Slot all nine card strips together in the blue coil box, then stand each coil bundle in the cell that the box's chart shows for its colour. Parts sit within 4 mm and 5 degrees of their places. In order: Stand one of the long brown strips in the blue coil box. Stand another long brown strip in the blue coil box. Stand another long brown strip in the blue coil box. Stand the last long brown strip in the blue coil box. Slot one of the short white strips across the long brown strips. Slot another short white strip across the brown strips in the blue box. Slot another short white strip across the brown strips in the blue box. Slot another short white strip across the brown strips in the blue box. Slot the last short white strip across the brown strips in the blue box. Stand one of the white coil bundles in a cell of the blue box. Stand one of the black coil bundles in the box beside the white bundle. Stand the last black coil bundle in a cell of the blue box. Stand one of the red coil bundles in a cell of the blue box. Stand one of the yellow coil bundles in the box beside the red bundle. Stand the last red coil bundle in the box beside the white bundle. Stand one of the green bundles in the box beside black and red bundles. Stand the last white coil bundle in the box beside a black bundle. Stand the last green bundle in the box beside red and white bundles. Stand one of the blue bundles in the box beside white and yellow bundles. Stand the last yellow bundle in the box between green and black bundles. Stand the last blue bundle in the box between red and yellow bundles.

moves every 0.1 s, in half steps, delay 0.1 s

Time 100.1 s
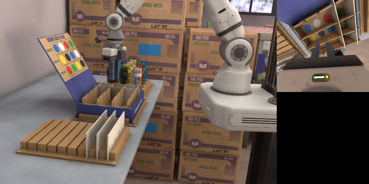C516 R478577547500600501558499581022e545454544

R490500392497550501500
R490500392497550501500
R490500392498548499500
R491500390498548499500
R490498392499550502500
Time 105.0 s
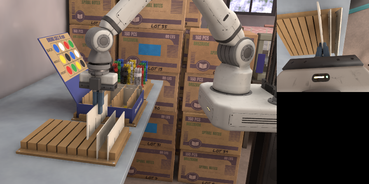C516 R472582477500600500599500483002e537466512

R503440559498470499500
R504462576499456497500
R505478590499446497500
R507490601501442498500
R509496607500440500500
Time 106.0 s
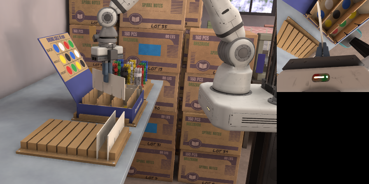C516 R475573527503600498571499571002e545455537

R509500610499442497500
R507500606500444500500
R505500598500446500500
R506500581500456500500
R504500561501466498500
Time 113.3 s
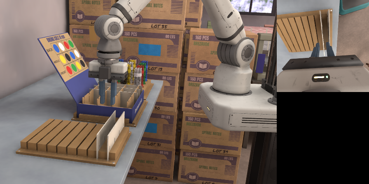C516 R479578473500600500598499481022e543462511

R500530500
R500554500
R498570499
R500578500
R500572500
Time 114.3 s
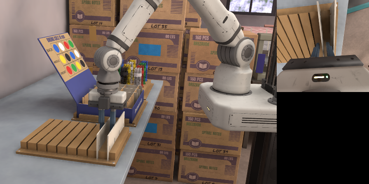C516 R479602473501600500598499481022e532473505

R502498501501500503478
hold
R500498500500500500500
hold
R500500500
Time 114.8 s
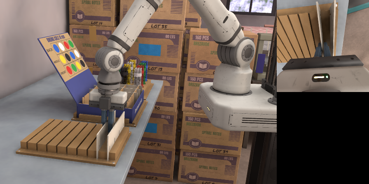C516 R479601473500600500598500481003e533473505

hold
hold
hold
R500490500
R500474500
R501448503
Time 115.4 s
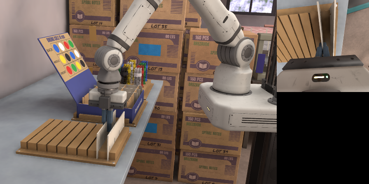C516 R479599473500600500598500481003e534471506

R501426506
R500412514500496500500
R498410525500490500500
R498424541501478498500
R497444557499466497500
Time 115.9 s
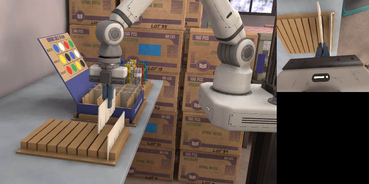C516 R479578478500600500599500489002e543461514

R495464572499450497500
R495480587498438499500
R495492598498432499500
R492496606498430499500
R493498609499430497500
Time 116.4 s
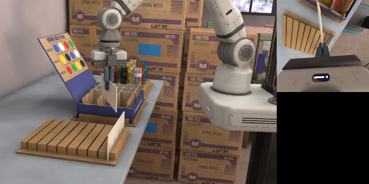C516 R477573502502600498590499543002e546456526

R493500609501430498500
R492500611500430500500
R492500611498430499500
R493500605499434497500
R494500596501438498500
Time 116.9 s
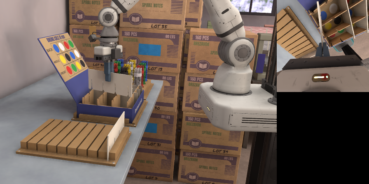C516 R475573530505600498548500588002e545455538

R496500578501448498500
R498500560500462500500
R498500537500476500500
R498500518500486500500
R500500507
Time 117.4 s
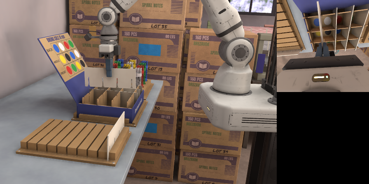C516 R474573544506600499519500598002e544455544

R501502503
R500502500
hold
hold
hold
R500510500
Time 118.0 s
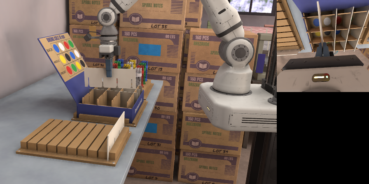C516 R474573545506600499518500598002e544455544

R499520502
R499530502
R501534503
R502536501
R500536500
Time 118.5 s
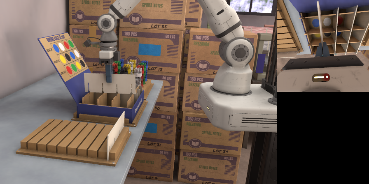C516 R474581545506600499518500598002e539458544

R500534500
R500528500
R500524500
R496524500
R498526499500500500500
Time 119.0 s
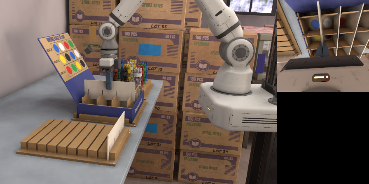C516 R474588545505600499518500598002e536461544

R501530498501500506500
R503538499501500506500
R502544501501500503500
R502546501
R499544502
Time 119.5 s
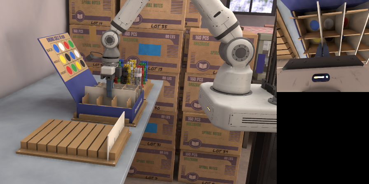C516 R475596545500600500519500598002e532464544

R499538502
R499530502
R499518502
hold
hold
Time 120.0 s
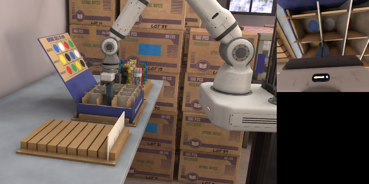C516 R475601545501600500519500598002e529467544

R497502501
hold
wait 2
R500500500
hold
hold
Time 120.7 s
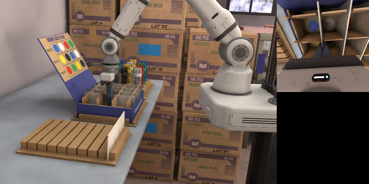C516 R475601545501600500519500598002e529466544

hold
R500500500500500500510
hold
hold
hold
hold
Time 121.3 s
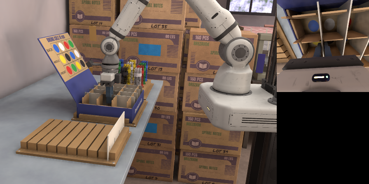C516 R475601545501600500519500598012e529466544

R502496501
R502484501
R501456498
R501432494500500500510
R503418483500506500500
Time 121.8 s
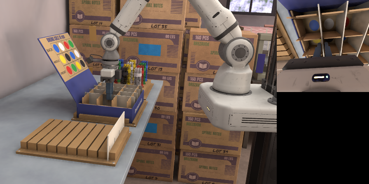C516 R475593544501600500519500598014e534462544

R506420471500514500500
R508436453500528500500
R513458435500542500500
R514476417500554500500
R515488405500562500500
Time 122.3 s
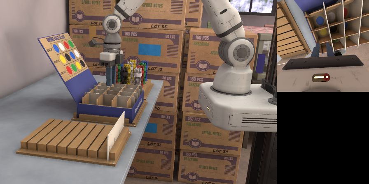C516 R477578530500600501547499588022e545455537

R516496395498568499500
R517498390497568501500
R519500391499568502500
R519500391499568502500
R520500390498568499500
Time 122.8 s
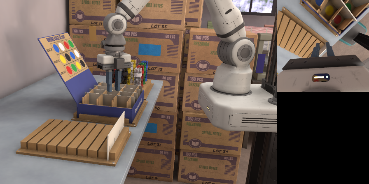C516 R482577502500600501589500545022e547455525

R519500391498568499500
R515500396497564501500
R515500408497558501500
R512500428498548499500
R508498446500536500500
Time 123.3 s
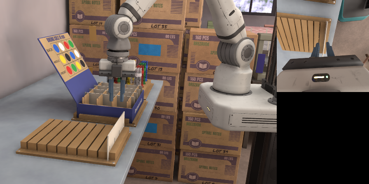C516 R486578477500600500600500492022e547458513

R505500465499522502500
R504500482499512502500
R501500494
R499502497
R500502500
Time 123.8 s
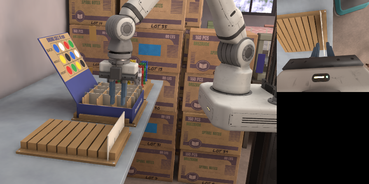C516 R487578472500600500598501481022e547459511

hold
hold
hold
R500512500
R501526503
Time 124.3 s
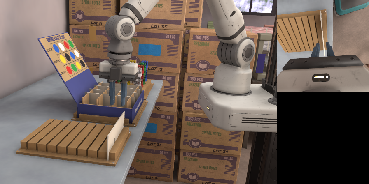C516 R487579472499600500598501481022e547459511

R501546503
R501562503
R501570503
R500564500
R500548500
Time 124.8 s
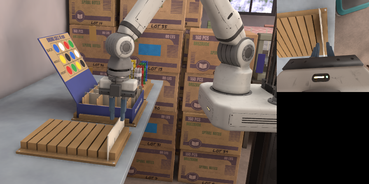C516 R487594472500600500598500481022e540466506

R500532500
R502516501
hold
hold
R500498500500500500478
hold
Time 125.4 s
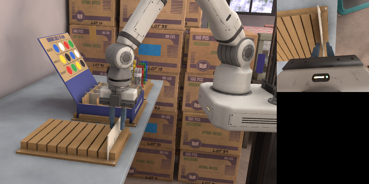C516 R487598472499600500598501481022e538468505

hold
hold
hold
hold
hold
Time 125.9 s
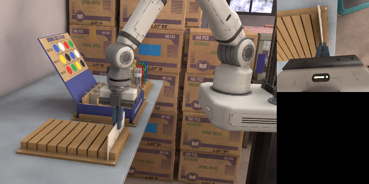C516 R487598472500600500598501481002e538468505

hold
R500490500
R500474500
R501448503
R500426504500498500500
R499414513500496500500
R495414523501492498500
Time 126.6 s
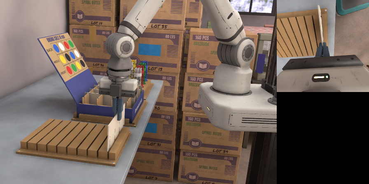C516 R487586473499600500598501482002e545461510

R491426537499480497500
R487444546498464499500
R484464559498450499500
R481480568499440497500
R478490576499434497500
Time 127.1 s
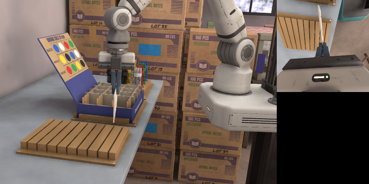C516 R484571485501600499599499512002e549455520

R477496582498430499500
R476498587498430499500
R475500588500430500500
R474500590500430500500
R475500588499430497500
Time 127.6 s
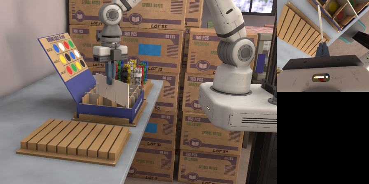C516 R477570507503600498573499569002e547454530

R477500585499434497500
R478502576500440500500
R484500563500450500500
R488498549500460500500
R493498531501474498500
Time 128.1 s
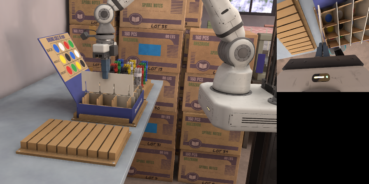C516 R472570527505600499528500596002e543456537

R495500516501486498500
R497502505
R499502502
hold
hold
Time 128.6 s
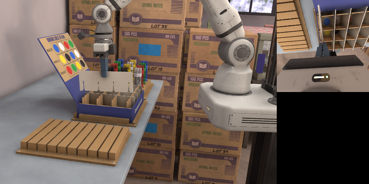C516 R471570530506600500519499598002e543456538

hold
R502510501499500502500
R502518501
R502526501
R502532501
R500538500
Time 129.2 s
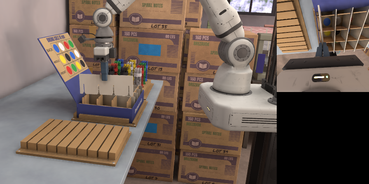C516 R471576530505600499519500598002e540458538

R500538500
R500534500
R500526500
R500522500498500499500
R497522501
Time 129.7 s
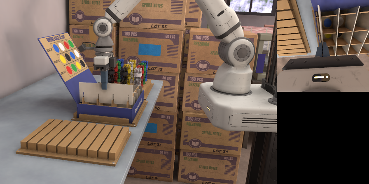C516 R471583530504600499518500598002e536461537

R500524500501500503500
R506528499501500506500
R506536499501500506500
R503542499501500503500
R503544499
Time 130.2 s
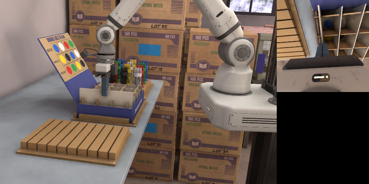C516 R472591530501600500518500598002e533463537

R503542499
R502536501
R500528500
R502516501
hold
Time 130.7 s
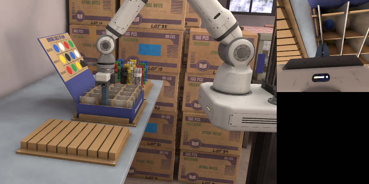C516 R472598530501600499518500598002e529466536

hold
R498500499
hold
hold
hold
R500500500500500500511
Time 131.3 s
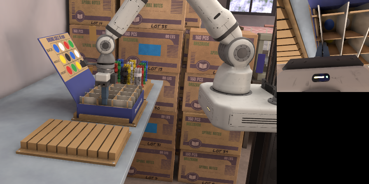C516 R472598530501600500518500598002e530466536

hold
hold
R500500500
hold
R500496500
R502492501
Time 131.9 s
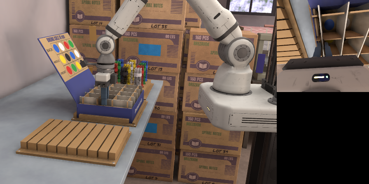C516 R471598530501600500518500598013e530466536

R503470502
R503442502499500502540
R506420509499502502500
R510412518500504500500
R514418535501512498500
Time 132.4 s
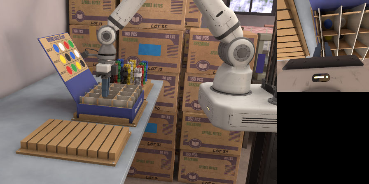C516 R472585531500600499519501598020e539458538

R519432549500522500500
R523454564500534500500
R529470577500546500500
R533484587501552498500
R538494594501552498500
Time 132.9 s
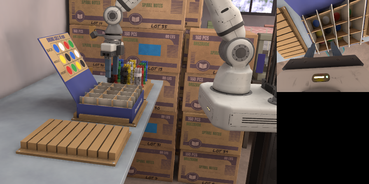C516 R478571547500600499547501588053e551451546

R537500599500552500500
R536500601500552500500
R539500600500550500500
R539500600501550498500
R537500599503552499500
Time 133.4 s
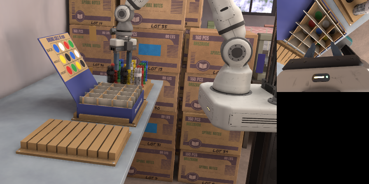C516 R488571573500600499582501557053e556450556

R537500599503552499500
R539500600500550500500
R539500600500550500500
R537500596500550500500
R533500591503548499500
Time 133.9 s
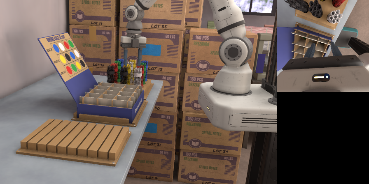C516 R498571600500600499599501514053e559450566

R529500577503540499500
R524500563501532498500
R516498543500522500500
R508500524500512500500
R503500511
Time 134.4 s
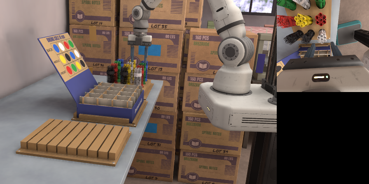C516 R504571616500600499599500483053e561452572

R502502504501502498500
hold
R501502498
hold
hold
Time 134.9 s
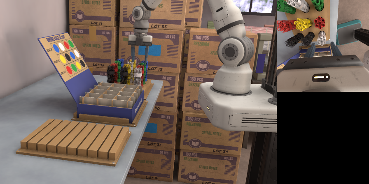C516 R505571617500600500598500482053e560452572

R496514500
R491530499
R491552499
R496566500
R497560501
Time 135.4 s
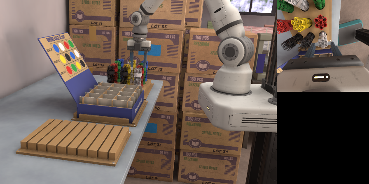C516 R503581617501600500598499482053e555456576

R500542500
R500520500
hold
R500500500
R500500500500502500483
hold
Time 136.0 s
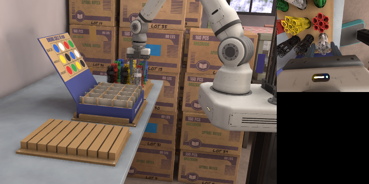C516 R503587617500600500598500482053e552458579

hold
hold
hold
hold
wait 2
R501488498
